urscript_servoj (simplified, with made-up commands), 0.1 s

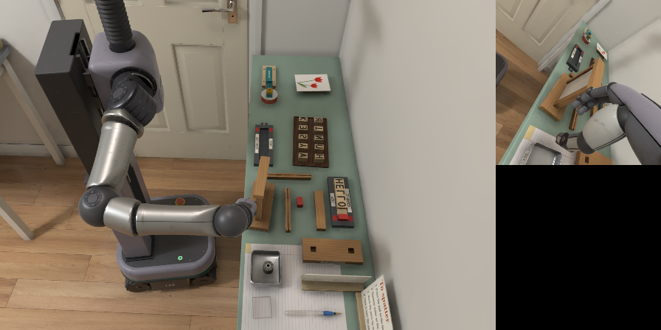R joints 117 110 67 99 118 84 103, 326 -415 174, 2 1 -100, 40 92 2, 39, tips 12 14 105, 20 65 105, 5 66 106, -8 34 55. Torso joints 802. Base. Camera 286 -934 1075, 6 61 -79, 99 -11 0
servoj([2.0432, 1.9200, 1.1712, 1.7231, 2.0608, 1.4648, 1.7956])
rq_move(131)
set_thumb([0.012, 0.014, 0.105])
set_index([0.020, 0.065, 0.105])
set_middle([0.005, 0.066, 0.106])
set_ring([-0.008, 0.034, 0.055])
set_torso([0.802])
set_base([0.000, 0.000, 0.0000])

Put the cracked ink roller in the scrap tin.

halt
